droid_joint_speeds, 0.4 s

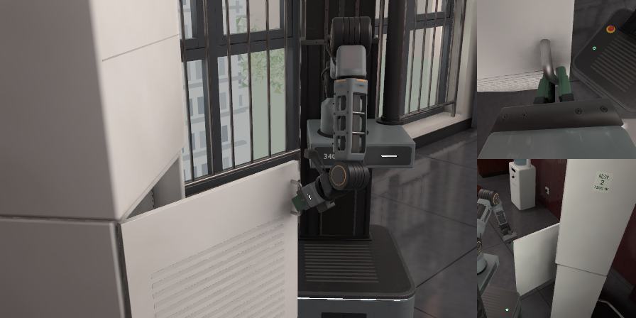R joints 4 55 106 137 -66 164, 378 -138 613, -53 -59 -60, -74 67 0, 10. Torso joints 317. Camera 1643 -171 1160, -94 -10 -32, -9 100 -3

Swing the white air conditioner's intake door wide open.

[-0.36, 0.27, -0.70, 0.17, -0.35, -0.26, 1.00, 0.000]
